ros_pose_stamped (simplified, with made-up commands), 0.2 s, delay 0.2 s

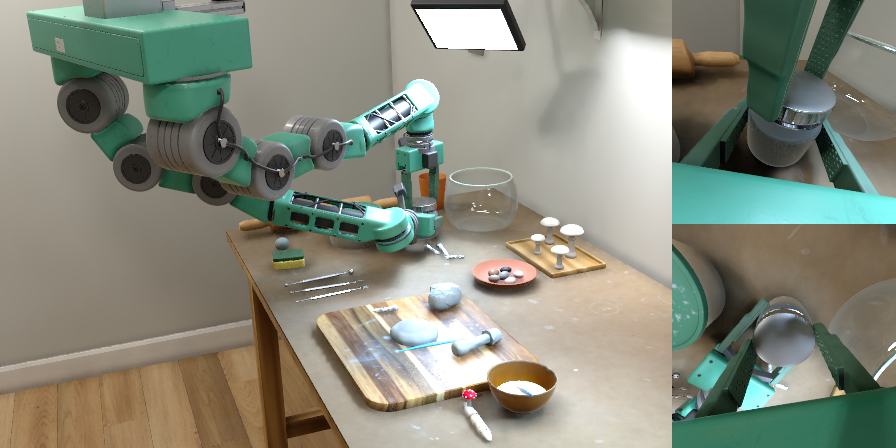R 649 -36 82, 0 0 -100, 100 4 0, 71. L 652 -35 37, 81 53 -25, 55 -83 0, 77. Base. Camera -566 -1474 719, 53 78 -34, 82 -58 -6
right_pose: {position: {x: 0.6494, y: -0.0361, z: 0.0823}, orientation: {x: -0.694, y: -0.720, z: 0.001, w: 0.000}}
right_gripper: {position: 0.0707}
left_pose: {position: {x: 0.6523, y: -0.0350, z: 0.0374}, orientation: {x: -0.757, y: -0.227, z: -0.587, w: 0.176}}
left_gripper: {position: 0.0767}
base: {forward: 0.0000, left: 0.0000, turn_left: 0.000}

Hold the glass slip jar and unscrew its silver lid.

right_pose: {position: {x: 0.6502, y: -0.0364, z: 0.0824}, orientation: {x: -0.308, y: -0.951, z: -0.001, w: 0.000}}
right_gripper: {position: 0.0618}
left_pose: {position: {x: 0.6524, y: -0.0351, z: 0.0375}, orientation: {x: -0.757, y: -0.227, z: -0.587, w: 0.175}}
left_gripper: {position: 0.0673}
base: {forward: 0.0000, left: 0.0001, turn_left: 0.000}
